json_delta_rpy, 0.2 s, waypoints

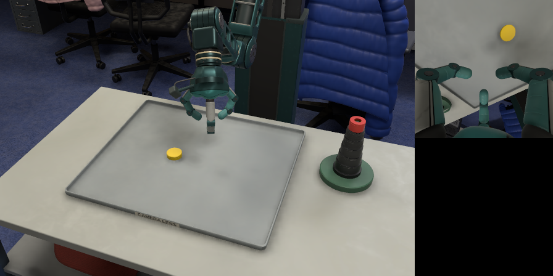R 519 -3 121, 0 1 -100, -93 -37 0, 48, tips 0 -32 136, 28 16 136, -28 16 136. Base. Camera 1368 308 755, -75 -28 -60, -34 94 -1

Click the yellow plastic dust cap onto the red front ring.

{"arm": {"position": {"x": 7.6, "y": -48.4, "z": -26.1}, "rotation": {"roll": -0.2, "pitch": -0.4, "yaw": -6.0}, "thumb": {"thumb_x": 0.0, "thumb_y": -0.1, "thumb_z": 0.0}, "index": {"index_x": 0.0, "index_y": 0.2, "index_z": -0.1}, "middle": {"middle_x": 0.0, "middle_y": 0.2, "middle_z": -0.1}}}
